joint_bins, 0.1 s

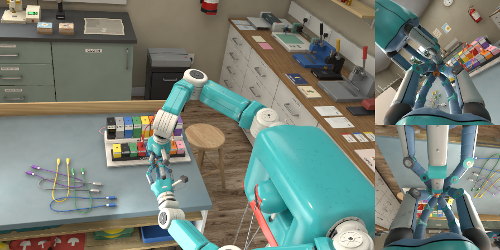R joints 84 67 -72 112 90 -103 102, 428 -312 232, 2 -30 -95, 76 -62 21, 9, tips 0 -15 123, 14 0 122, 0 8 120, -8 0 119. L joints 68 -3 -79 56 -138 -31 -65, 426 -284 219, 7 -97 25, -100 -7 0, 8, tips 0 9 122, 13 0 123, 0 -12 120, -10 0 123. Torso joints 516. Base. Camera 672 727 1123, -26 -78 -56, -96 23 12

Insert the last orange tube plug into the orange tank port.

128 128 128 128 128 128 128 36 128 124 129 133 128 130 128 132 130 124 128 130 128 128 128 128 128 128 128 0 128 128 128 129 128 129 128 127 129 127 128 129 128 128 128 128
